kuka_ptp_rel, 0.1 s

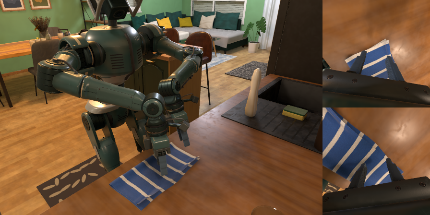R joints 98 38 -112 81 -88 68 -15, 569 -233 68, 15 -1 -99, 83 -54 13, 49. L joints 84 -4 -93 67 -112 84 -49, 531 -76 69, 30 6 -95, 81 -54 22, 49. Torso joints 429. Camera 968 -625 566, -63 63 -46, 71 70 -2

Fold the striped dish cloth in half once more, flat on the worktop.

R: PTP_REL {A1 -0.05, A2 -1.43, A3 0.13, A4 -0.16, A5 0.05, A6 0.40, A7 5.24}
R: GRIP(43.6)
L: PTP_REL {A1 0.37, A2 0.60, A3 -0.73, A4 2.12, A5 -0.33, A6 -0.20, A7 -2.25}
L: GRIP(43.6)
